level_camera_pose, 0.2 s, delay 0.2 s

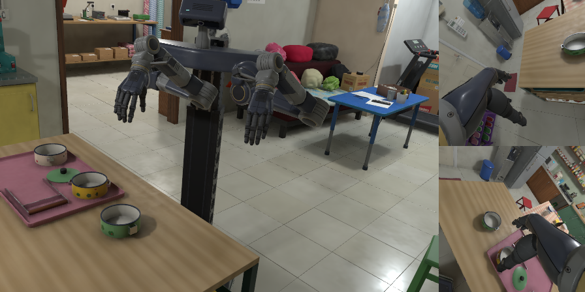R -238 431 1269, 0 100 0, -23 0 -97, 96, tips 15 -12 123, 21 106 124, 4 106 125, -13 107 122, -28 104 102. L 143 435 1185, 0 100 0, 23 0 97, 96, tips 15 12 123, 21 -106 124, 4 -106 125, -13 -107 122, -28 -104 102. Base. Camera 748, 4 38 92, 100 -9 0
R441608567500600500477500403096t500500500i500500500m500500500r500500500l500500500 L536609546500600500523500597096t500500500i500500500m500500500r500500500l500500500 B500500500

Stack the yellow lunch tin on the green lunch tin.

R440608567500600500477500403096 B517499560
